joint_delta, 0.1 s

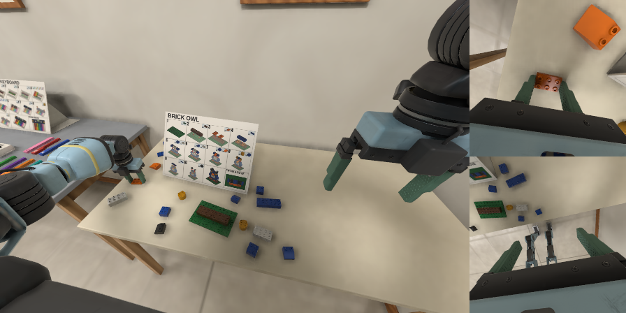R joints 122 39 -63 116 -71 115 -97, 397 -171 359, 0 0 -100, 0 -100 0, 110. L joints 93 50 -77 44 84 -75 4, 576 551 13, 1 -1 -100, 19 -98 1, 47. Torso joints 413. Base. Camera 193 16 568, 74 15 -65, 19 -98 0

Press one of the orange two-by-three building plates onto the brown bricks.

L501501500502500499501491 B500500500
